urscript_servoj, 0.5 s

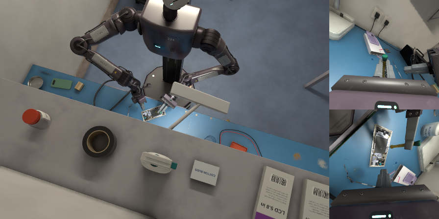R joints 82 46 -109 121 -42 -30 7, 431 -58 113, 37 33 -87, 49 73 48, 0. L joints -10 40 -57 116 37 -9 48, 427 56 111, 90 -38 -22, -23 -84 50, 8. Torso joints 747. Base. Camera 781 200 1459, -27 -8 -96, -30 95 0
servoj([1.4335, 0.8033, -1.9002, 2.1157, -0.7361, -0.5302, 0.1190]) # right
rq_move(255) # right
servoj([-0.1775, 0.6961, -0.9954, 2.0191, 0.6536, -0.1531, 0.8425]) # left
rq_move(237) # left
set_torso([0.747])
set_base([0.000, 0.000, 0.0000])

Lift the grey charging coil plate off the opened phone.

servoj([1.5465, 0.5097, -1.9835, 1.8684, -0.9698, -0.2684, -0.3530]) # right
servoj([-0.3222, 0.4271, -0.9506, 2.0334, 1.0204, -0.2981, 0.7532]) # left
rq_move(255) # left
set_base([0.000, 0.000, 0.0003])
